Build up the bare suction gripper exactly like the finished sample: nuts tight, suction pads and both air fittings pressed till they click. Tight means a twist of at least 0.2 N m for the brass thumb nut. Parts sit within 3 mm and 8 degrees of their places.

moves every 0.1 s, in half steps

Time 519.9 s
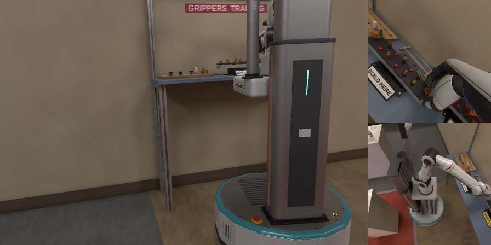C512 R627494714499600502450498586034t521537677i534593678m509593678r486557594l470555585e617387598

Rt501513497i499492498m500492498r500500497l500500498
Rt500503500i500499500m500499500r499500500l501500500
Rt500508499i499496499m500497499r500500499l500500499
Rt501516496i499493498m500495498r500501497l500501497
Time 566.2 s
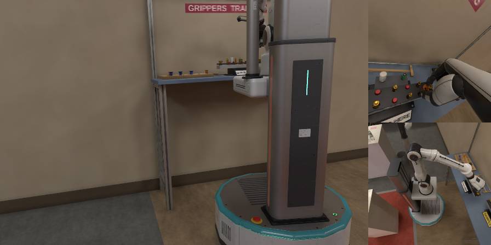C512 R618485704497599510543492590000t530550677i530585681m508557591r486554584l470553577e609384571

hold
hold
hold
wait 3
R499500497
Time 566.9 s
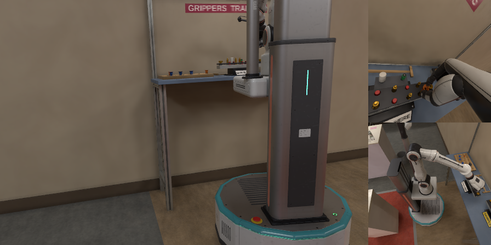C512 R618485705497599511544491589000t530550677i530585681m508557591r486554584l470553577e609384570

hold
hold
R500500500
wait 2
R501502498
R501504498
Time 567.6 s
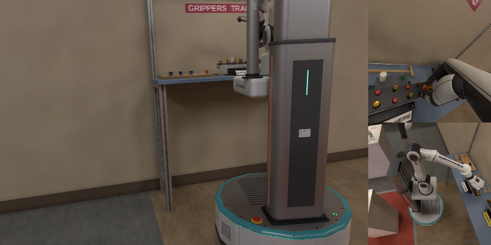C512 R617485704497599511544491589000t530550677i530585681m508557591r486554584l470553577e609384570

hold
R500502500
R500502500
R501502498
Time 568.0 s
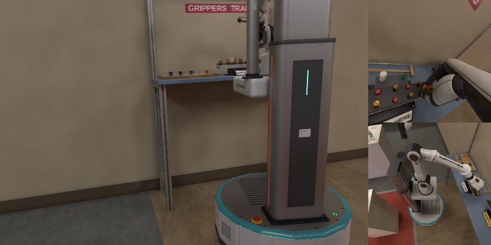C512 R617486704497599511544491589000t530550677i530585681m508557591r486554584l470553577e609384571

R501502498
R501504498
R500504500
R500504500
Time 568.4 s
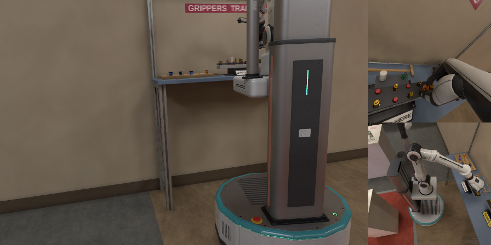C512 R617487704497599511544491589000t530551677i530585681m508557591r486554584l470553577e609384571

R500504500
R501506498
R501506498
R501498498t500501500
